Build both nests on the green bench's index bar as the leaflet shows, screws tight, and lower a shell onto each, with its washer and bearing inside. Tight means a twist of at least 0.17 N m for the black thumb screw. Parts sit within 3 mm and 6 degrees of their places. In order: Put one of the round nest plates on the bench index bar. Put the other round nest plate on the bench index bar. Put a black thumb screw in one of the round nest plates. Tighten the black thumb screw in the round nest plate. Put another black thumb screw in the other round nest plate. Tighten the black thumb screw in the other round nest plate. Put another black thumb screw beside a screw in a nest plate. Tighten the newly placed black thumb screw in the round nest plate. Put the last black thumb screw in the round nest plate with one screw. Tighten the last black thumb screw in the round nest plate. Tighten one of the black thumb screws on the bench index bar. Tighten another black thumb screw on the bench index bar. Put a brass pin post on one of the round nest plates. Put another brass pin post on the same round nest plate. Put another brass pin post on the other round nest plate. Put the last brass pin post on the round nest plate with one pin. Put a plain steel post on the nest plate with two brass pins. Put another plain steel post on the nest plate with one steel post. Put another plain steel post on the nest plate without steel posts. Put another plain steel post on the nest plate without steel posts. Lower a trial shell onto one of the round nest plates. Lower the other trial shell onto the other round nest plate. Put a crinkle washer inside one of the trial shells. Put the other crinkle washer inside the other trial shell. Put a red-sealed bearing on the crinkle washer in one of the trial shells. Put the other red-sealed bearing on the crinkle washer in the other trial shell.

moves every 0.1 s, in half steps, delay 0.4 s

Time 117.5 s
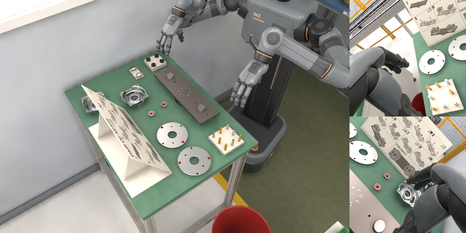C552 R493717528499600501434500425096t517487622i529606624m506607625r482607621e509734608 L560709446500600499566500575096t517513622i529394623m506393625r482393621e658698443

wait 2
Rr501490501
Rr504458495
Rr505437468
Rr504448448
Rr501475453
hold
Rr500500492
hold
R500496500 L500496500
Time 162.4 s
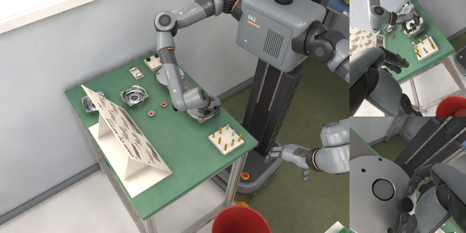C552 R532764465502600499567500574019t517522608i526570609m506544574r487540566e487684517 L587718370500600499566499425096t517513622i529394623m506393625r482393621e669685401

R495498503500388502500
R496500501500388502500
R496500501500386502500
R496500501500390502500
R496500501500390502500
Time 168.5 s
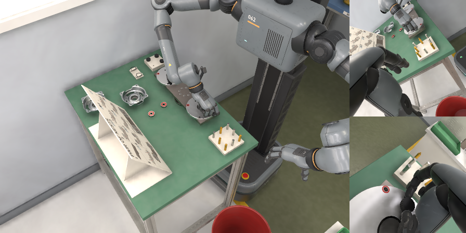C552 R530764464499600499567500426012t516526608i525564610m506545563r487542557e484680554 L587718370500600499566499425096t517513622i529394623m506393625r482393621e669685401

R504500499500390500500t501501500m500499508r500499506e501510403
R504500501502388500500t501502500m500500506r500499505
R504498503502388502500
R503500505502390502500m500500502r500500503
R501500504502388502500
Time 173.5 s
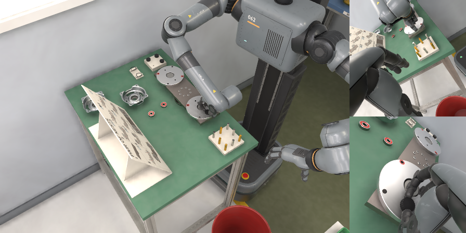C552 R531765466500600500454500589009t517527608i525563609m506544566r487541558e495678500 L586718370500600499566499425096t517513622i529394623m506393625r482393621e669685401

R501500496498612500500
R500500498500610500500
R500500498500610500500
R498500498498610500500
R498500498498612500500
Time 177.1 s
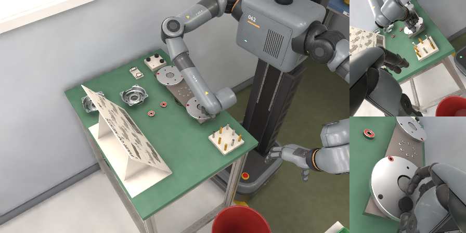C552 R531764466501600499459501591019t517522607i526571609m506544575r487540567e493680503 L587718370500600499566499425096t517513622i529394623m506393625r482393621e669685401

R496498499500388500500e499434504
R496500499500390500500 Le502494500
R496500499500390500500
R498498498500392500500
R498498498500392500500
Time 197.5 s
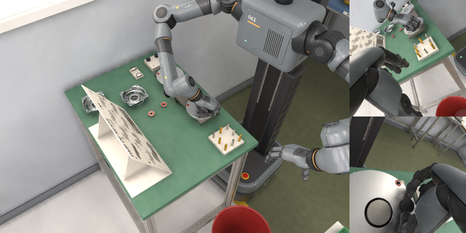C552 R531765464500600499599500487013t517523608i525562610m506544575r487540567e485691543 L587718370500600499566499425096t517513622i529394623m506393625r482393621e669684401

R500500502500546500500t503505498m500500497r500500497
R500500502500546500500t504507497i499491495m500500497r500500497
R502500502500544500500t505508496i499490494m500500497r500500497
R502500502500544500500t505510496i499488494m500500497
R502500502500542500500t506511495i499487493m500500497r500501497
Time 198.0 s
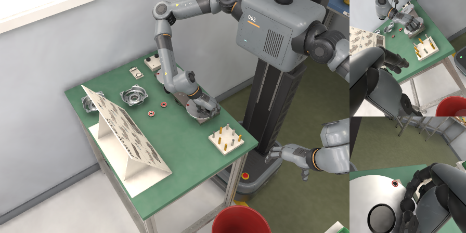C552 R530765464499600499593500462009t514527608i525562609m506544571r487540562e485690548 L587718370500600499566499425096t517513622i529394623m506393625r482393621e669684401

R502500502498526500500t507513494i499485492m500500497
hold
Rt509513494m500501498r500501499
hold
Rt507510496i499489494
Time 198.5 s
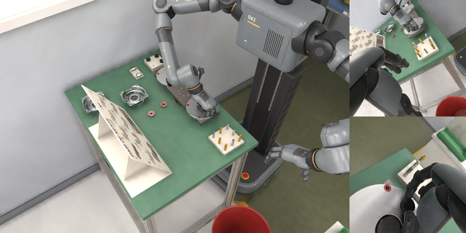C552 R530765464499600499572500430008t512528607i525562609m506544566r487541558e485686556 L587718370500600499566499425096t517513622i529394623m506393625r482393621e669684401

Rt502503499i499496498
Rt500499500i500501500m500499501r500499500
Rt500498500
Rt500497501i500502500
Rt501497501i500503500
Rt502494500i501507500m500500502r500500502
Rt504493501m500500506r500499505
Rt505493501m500499507r500499505
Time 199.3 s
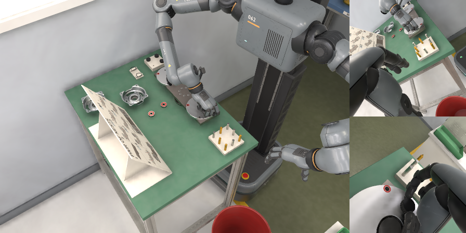C552 R530764464500600498570499429010t511527607i525563609m506544564r487541557e485685557 L587718370500600499566499425096t517513622i529394623m506393625r482393621e669684401

Rt506496500i500502500m500500506r500499506
Rt506497500m500500505r500500505
Rt504499499
hold
Rt499502500r500500501
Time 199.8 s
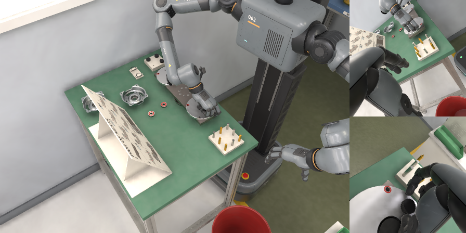C552 R530764465499600498570499429021t515519608i526570609m506543571r487540562e485685557 L587718370500600499566499425096t517513622i529394623m506393625r482393621e669684401

Rt498504500i500496499m500500499
Rt498508499i499493497m500500497r500500498
Rt499510498i499491497r500500497
Rt499500500i500504501m500500502r500500501
hold
Rt499496501
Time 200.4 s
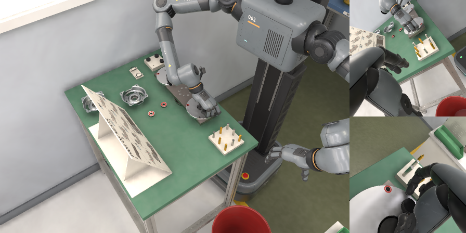C552 R530765465499600498570499429021t519520607i526570609m506543574r487540566e485685557 L587718370500600499566499425096t517513622i529394623m506393625r482393621e669684401

hold
R500496500
R500480500
R500462500
R500456500
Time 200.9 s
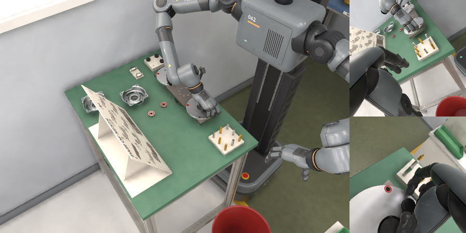C552 R530765465500600498570499429018t517522607i526570609m506543575r487540567e485685557 L587718370500600499566499425096t517513622i529394623m506393625r482393621e669684401

R500462502502500500500
R500478500
R500492500
hold
hold
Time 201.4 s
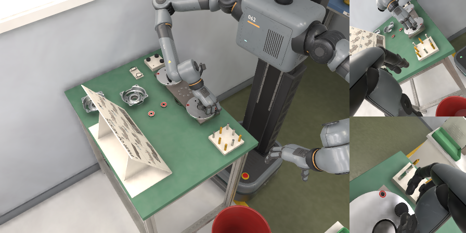C552 R530758464499600498570499429019t517522607i526571609m506543575r487540567e485682558 L587718370500600499566499425096t517513622i529394623m506393625r482393621e669684401

B499500500
B490500500
B476500500
B464500500
B461500500
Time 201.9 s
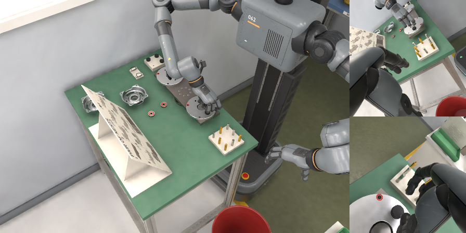C552 R530755465499600499570500429019t517522607i526571609m506543575r487540567e484680558 L587718370500600499566499425096t517513622i529394623m506393625r482393621e669684401

B467500500
B482500500
hold
hold
hold
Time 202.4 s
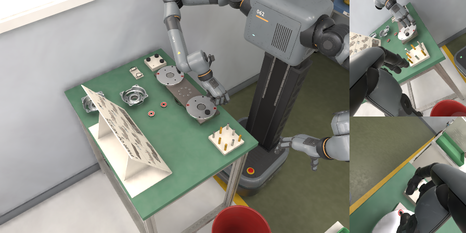C552 R542755475499600499570500429019t517522607i526571609m506543575r487540567e494680567 L599718380500600499566499425096t517513622i529394623m506393625r482393621e679684410

hold
hold
R503498505
hold
hold
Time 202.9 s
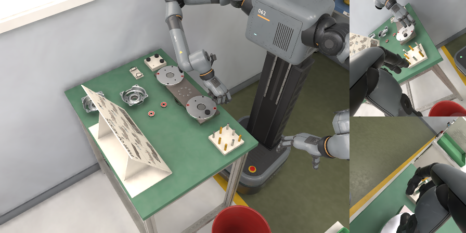C552 R543756476500600499570500429019t517522607i526571609m506543575r487540567e498680570 L599719381501600500566499425096t517513622i529394623m506393625r482393621e683684413

hold
R485490520500490500500
R468484542500478500500
R447490561500464500500
R431502573500452500500
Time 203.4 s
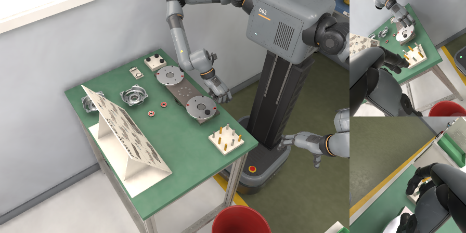C552 R543755476499600499570500429019t517522607i526571609m506543575r487540567e498680570 L600719381500600499566499425096t517513622i529394623m506393625r482393621e683684413

R427508577500444500500
R427510579500436500500
R429510579502430500500
R428508581502426500500
R426508581502422500500
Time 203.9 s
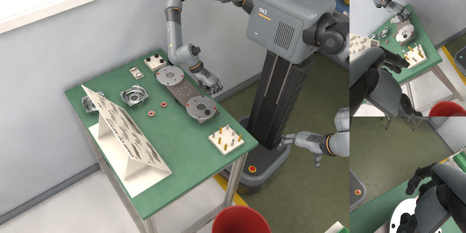C552 R531754491499600499589500453019t517522607i526571609m506543575r487540567e500678579 L600718382500600499566499425096t517513622i529394623m506393625r482393621e683684413

R426510581502418502500
R426510581502414502500
R426508581502414502500
R427508579504414503500
R426510581504412503500
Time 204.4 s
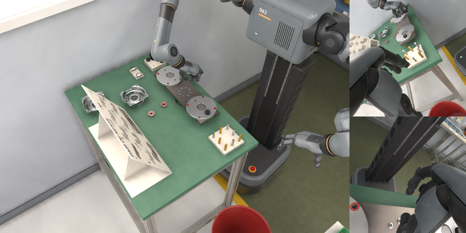C552 R511756512500600498598500519019t517522607i526571609m506543575r487540567e501675582 L600718381500600499566499425096t517513622i529394623m506393625r482393621e683684413

R426510581502414502500
R424508582502416502500e513464526
R426508581502420502500e516462530
R426508583502422502500
R426508583502428502500
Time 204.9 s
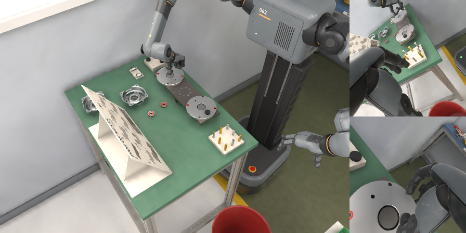C552 R492759534501600498554501584019t517522607i526571609m506543575r487540567e501672583 L600718381500600499566499425096t517513622i529394623m506393625r482393621e683684413

R426510581502434502500
R424514580500440502500
R431520575500448502500
R448528557499460504500
R467534536499472504500
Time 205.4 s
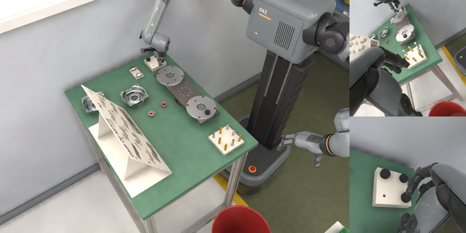C552 R472761556501600500486500599019t517522607i526571609m506543575r487540567e507662592 L600718381500600499566499425096t517513622i529394623m506393625r482393621e683684413

R484522516500486502500
hold
hold
R500500500
R500502500
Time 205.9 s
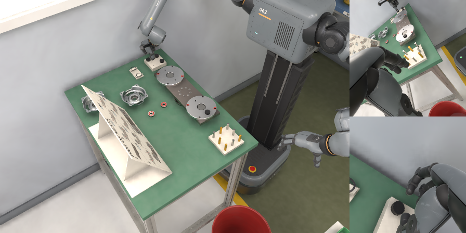C552 R458768571501600500451500587019t517522607i526571609m506543575r487540567e512659599 L600718382500600499566499425096t517513622i529394623m506393625r482393621e683684413

R498514498
R498526498
R500528498
R500520498
R500510500
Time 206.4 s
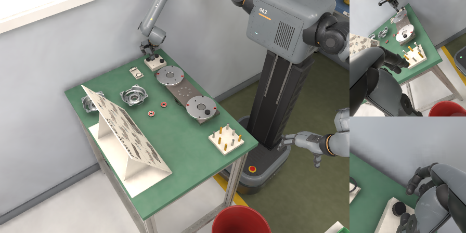C552 R458768571500600500450500587019t517522607i526571609m506543575r487540567e511659599 L600718381500600499566499425096t517513622i529394623m506393625r482393621e683684413

hold
hold
hold
R500500500t500505500i499495500
R500502500
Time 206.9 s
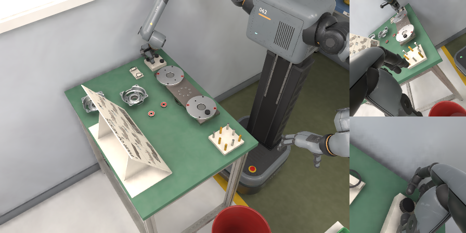C552 R458773571500600500450500587019t517522607i526571609m506543575r487540567e509662597 L600718381500600499566499425096t517513622i529394623m506393625r482393621e683684413

hold
Ri499495500
Rt500497500i499495500
Ri499495500
Rt501500499i500499499
Rt501505499i500498498m500500498r500500498
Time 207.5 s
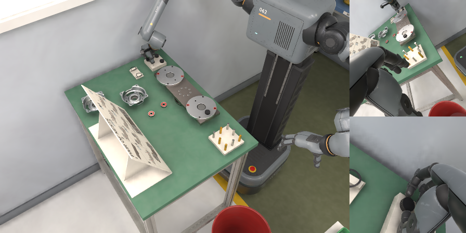C552 R458774571500600500450500587013t517526608i526566609m506543575r487540567e509663597 L600718381500600499566499425096t517513622i529394623m506393625r482393621e683684413

Rt501506499i500497498m500500497r500500497
Rt500503500i500497499
R500492500t500503499i500495498m500500497r500500497
R500484500t500503499m500500497r500500497
R500470500t500504499m500500497r500500497
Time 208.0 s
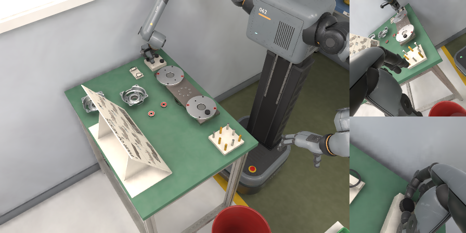C552 R458774571500600500450500587012t517525607i525562608m506543575r487540566e509663597 L600718381500600499566499425096t517513622i529394623m506393625r482393621e683684413

R505458497500496502500i499494498m500500497r500500497
R517446476500478502500m500500497r500500497
R533442454500460500500m500500497
R545454438502444500500t501504498i499493497m500500497r500501498
R552470426502432500500t501505498m500500497
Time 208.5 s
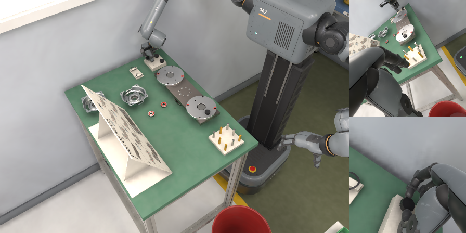C552 R458770571500600500450500587009t517527607i525563609m506544570r487540561e510661598 L600718381500600499566499425096t517513622i529394623m506393625r482393621e683684413

R553482422500424498500t501506498i499492496r500501499
R553486424500420498500t501506498i499491496m500501498r500501499
R553486424500420500500r500501499
R553486424498420500500m500501499r500501499
R555486425498420500500r500501499
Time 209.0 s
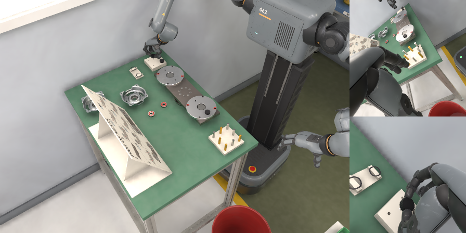C552 R467758558499600501420499559009t517528607i525563609m506544565r487541558e517652603 L600718381500600499566499425096t517513622i529394623m506393625r482393621e683684413

R555488423500424500500
R555496423500430498500
R550508426498440498500
R535522448498458500500
R520532472498476500500
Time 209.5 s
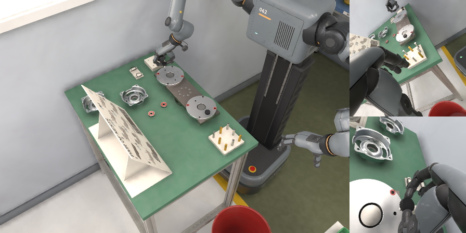C552 R482754537499600501401499488010t517528608i525562610m506545563r486542557e521647605 L600718381500600499566499425096t517513622i529394623m506393625r482393621e683684413

R507524491500490500500
hold
R500500500
hold
hold
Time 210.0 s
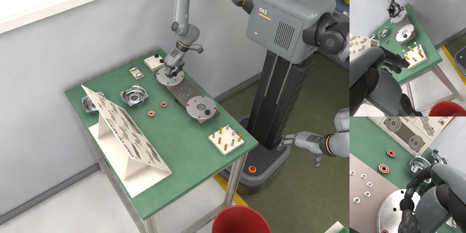C552 R493757521498600501417499444010t517528608i525562610m506545563r486543556e517651603 L600718381500600499566499425096t517513622i529394623m506393625r482393621e683684413

R498504498
R498510498
R500512500
R502510500
R502506500
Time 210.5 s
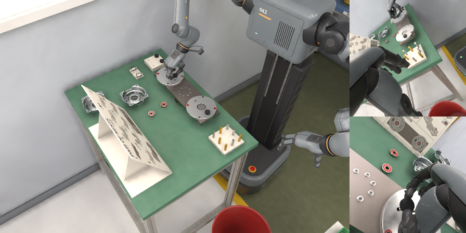C552 R493758521498600501418499443010t517528608i525562610m506545563r486543556e516652602 L600718381500600499566499425096t517513622i529394623m506393625r482393621e683684413

R500502500
hold
hold
R500506500
R498512500
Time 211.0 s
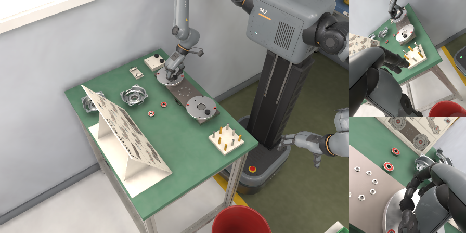C552 R493761520498600501418499443010t517528608i525562610m506545563r486543556e515654602 L600718381500600499566499425096t517513622i529394623m506393625r482393621e683684413

R498514500
R500512500
R500508500
hold
hold
R500502500500500498500
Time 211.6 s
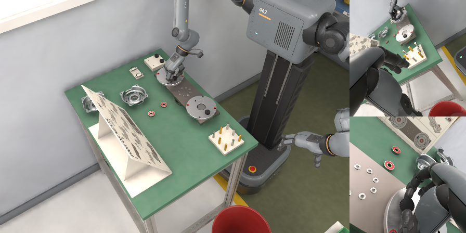C552 R493763520498600501418499443010t517528608i525562610m506545563r486543556e514655601 L600718381500600499566499425096t517513622i529394623m506393625r482393621e683684413

hold
hold
R500502500500532500500e484510482
R502502502500568500500
R502502502500592500500
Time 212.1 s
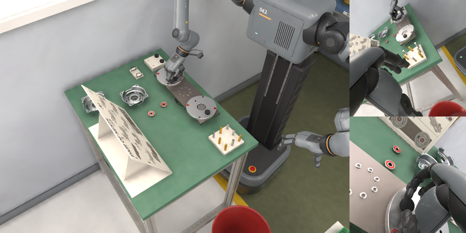C552 R493763520498600500418499443010t517527608i525562609m506545563r486543556e514656601 L600718381500600499566499425096t517513622i529394623m506393625r482393621e683684413

R502502500500606498500
R502502500500612498500
R502502500502612498500
R504502499502612498500
R504502499502614500500t503507497
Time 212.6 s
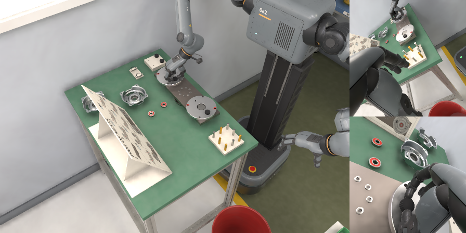C552 R493763520499600500402499481010t516527608i525562609m506545563r486543556e509661595 L600718381500600499566499425096t517513622i529394623m506393625r482393621e683684413

R504502499500614500500
R503502496500612498500
R503502496500612498500e494522469
R501502496500612498500
R501502496500614498500
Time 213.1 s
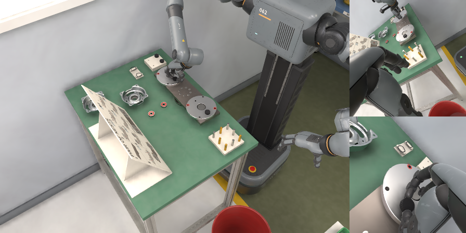C552 R494764521500600500435500576010t516527608i525562609m506545563r486543556e500677579 L600718381500600499566499425096t517513622i529394623m506393625r482393621e683684413

R501502496498612500500
R499502496498612500500
R499502496498612500500
R499502496500614500500
R496502497500614500500
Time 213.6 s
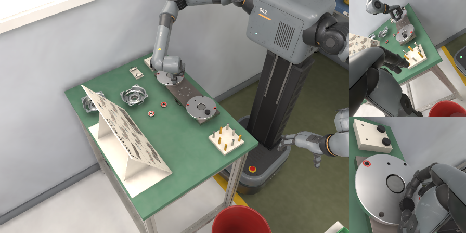C552 R495764520500600500533500594010t517527608i525562610m506545563r486543556e499685573 L600718381500600499566499425096t517513622i529394623m506393625r482393621e683684413

R496502497498612500500
R496502499498612500500
R496502499498612500500
R496502499498614500500
R496500501498612500500
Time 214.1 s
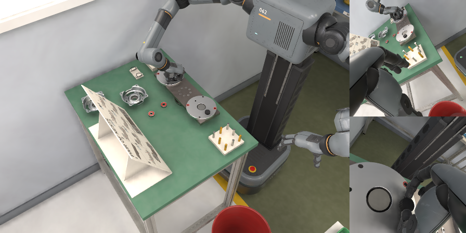C552 R495764519500600500598501519010t518527608i525562609m506545563r486543556e504687584 L600718381500600499566499425096t517513622i529394623m506393625r482393621e683684413

R498500502500610500500
R498502502500600500500
R498500502500582500500
R500500502500548502500
R500502500500518502500
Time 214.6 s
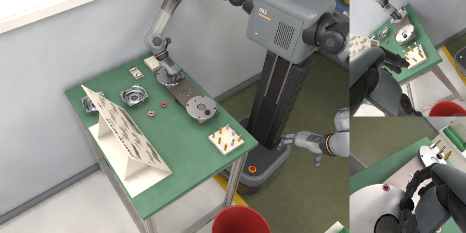C552 R493764519499600499566500425010t517527608i525562609m506545563r486543556e513677602 L600718382500600499566499425096t517513622i529394623m506393625r482393621e682684413

hold
hold
R500500500t501505498i500494497
Rt500502499i500498499
Rt500499500i500501500
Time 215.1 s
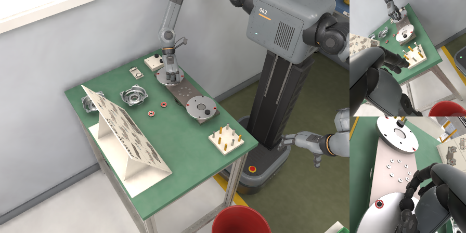C552 R493764519498600500512500401010t517527608i525562609m506545563r486543556e518666607 L600718381500600499566499425096t517513622i529394623m506393625r482393621e683684413

R500498500500494500500t500498500i500501500
R500498498500468500500t500497500i500502500
R501498496500436500500t500497501i500502500
R500498498500410500500t500494500i501507500m500500502r500499502
R502500498500396500500m500499506r500499505
R502500498502388500500t500498499m500498507r500497506
R504498499502388500500t500501499i500501499m500499507r500498506
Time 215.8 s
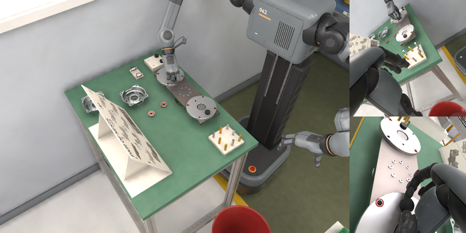C552 R493764519498600499522500403013t517525608i526564610m506545563r486543556e518667607 L600718381500600499566499425096t517513622i529394623m506393625r482393621e683684413

R504498501502388500500t500502500m500500506r500499505
R504498501502386500500r500500504
R504498501502388500500
R502500502502386500500
R501500504502388502500m500500501
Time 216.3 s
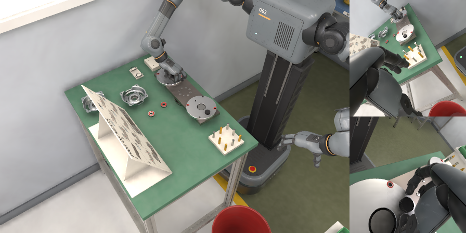C552 R494764519499600498592500460020t517520608i526571609m506543570r487540562e509684595 L600718381500600499566499425096t517513622i529394623m506393625r482393621e683684413

R502498502502388502500
R502498502502388502500e483478463
R501500504502386502500e484466472
R499500506502386502500
R499498504502390500500
